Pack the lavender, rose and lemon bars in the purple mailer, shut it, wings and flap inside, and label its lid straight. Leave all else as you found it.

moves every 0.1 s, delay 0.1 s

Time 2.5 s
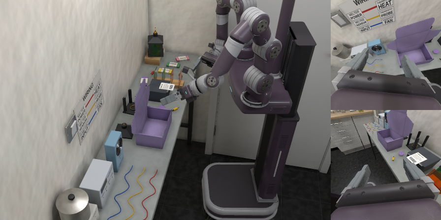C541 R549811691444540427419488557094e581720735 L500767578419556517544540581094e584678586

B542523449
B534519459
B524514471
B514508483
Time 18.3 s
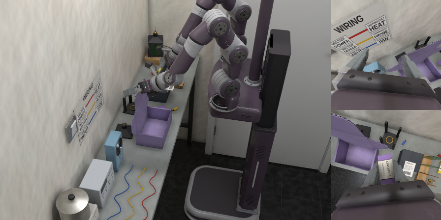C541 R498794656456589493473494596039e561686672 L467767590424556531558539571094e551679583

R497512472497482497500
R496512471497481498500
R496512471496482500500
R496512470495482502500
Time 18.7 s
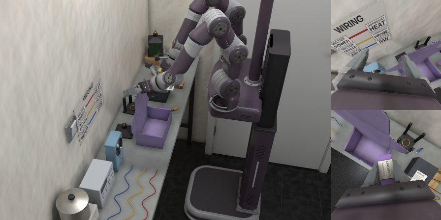C541 R497799645462590480450498587039e554687669 L466767590424556531558539571094e551679583

R497512470494481502500
R497512470494481502500
R496512470495482502500
R497512470495482502500
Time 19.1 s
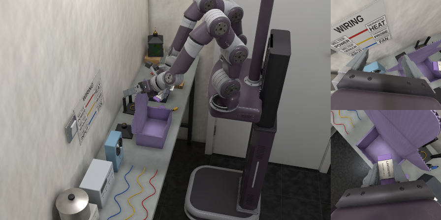C541 R495805631468587464428502569039e547694665 L467767590424556531558540571094e551679583

R497511471494482503500
R497511471494482504500
R497511472494482504500
R498511472494482505500
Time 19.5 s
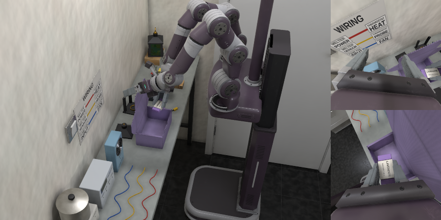C541 R494811617478582448410503544039e539704660 L467767590424556531558539571094e551679583

R497510473494483505500
R498508478495486504500
R499506484496490503500
R499503492497495502500
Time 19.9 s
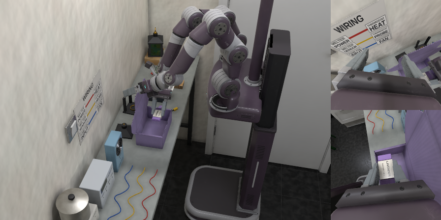C541 R493816607485578439403500523039e534712657 L466767590424556531558539571094e551679583

R500499498
hold
hold
R494510500
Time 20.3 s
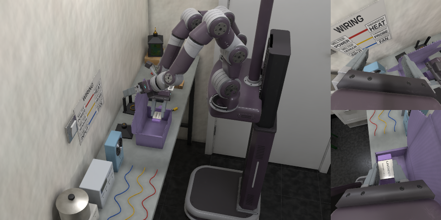C541 R492815606485577437403500522039e534712657 L467767590424556531558539571094e551679583

R488522499
R488531499500500500500
R491537500
R495539501
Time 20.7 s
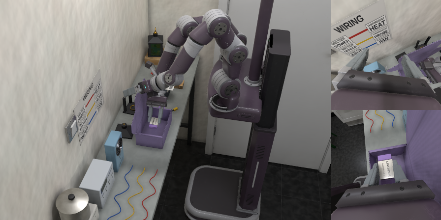C541 R488827605487577438402501522039e529721656 L466767590424556531558539571094e551679583

R499538502e489533496
R501532502e490527497
R501527501e494523498
R502520501e498520499 Le500502500
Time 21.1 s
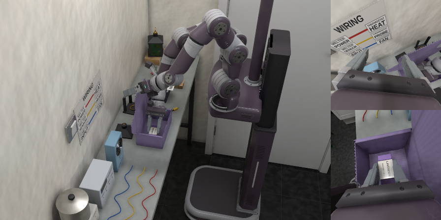C541 R487843605486577438402500522039e523735654 L467767590424556531558539571094e552679583

R501513501500500500517
R501507501500500500500
hold
hold
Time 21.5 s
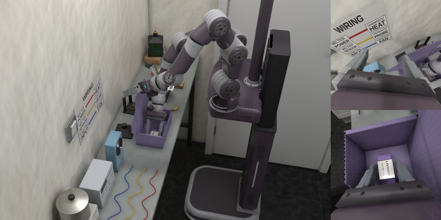C541 R487848605486577437402500522056e523741653 L467767590424556531558539571094e552679584

hold
hold
R501485501
R501469501
R501456501
